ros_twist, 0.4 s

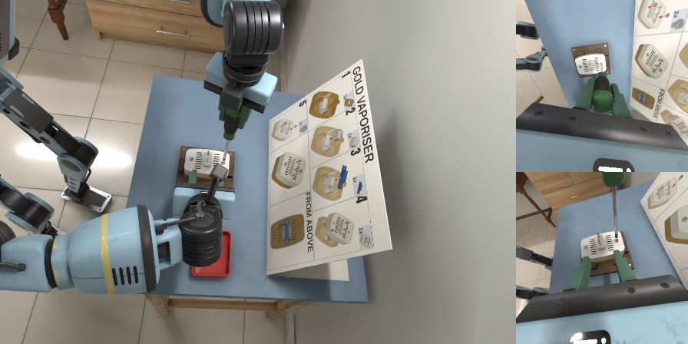R 570 47 93, -30 76 -58, 93 36 0, 42. L 582 122 228, 0 0 -100, 100 2 0, 29. Camera 689 -266 758, -3 49 -87, 91 38 18

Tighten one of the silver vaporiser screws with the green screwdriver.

right_twist: {linear: {x: 0.000, y: 0.000, z: 0.000}, angular: {x: 0.00, y: 0.00, z: 0.00}}
right_gripper: {position: 0.042}
left_twist: {linear: {x: -0.006, y: -0.004, z: -0.001}, angular: {x: 0.01, y: 0.01, z: 2.20}}
left_gripper: {position: 0.000}
